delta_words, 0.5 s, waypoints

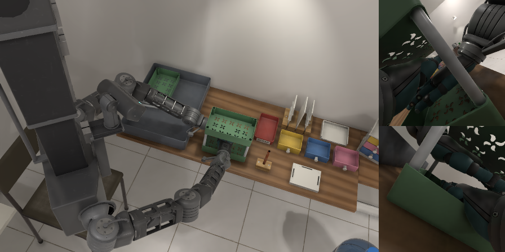R 272 1522 1068, 15 85 50, 25 -52 82, 27, tips 55 104 75, 29 142 98, 6 149 106, -16 144 98. L 280 1468 1049, 55 82 -17, -78 58 25, 29, tips 55 -104 74, 26 -141 100, 4 -153 102, -18 -145 97. Base. Camera 1500, 5 79 61, 100 -6 0

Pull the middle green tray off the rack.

R left 8 down 28 near 8 tipnear 2 ccw 1 tipleft 2 close 14i498482515m498501500r498495505 L right 20 up 12 near 10 tipnear 2 tipright 6 close 1t500500500i501497497m500500500r500500500 B500500500
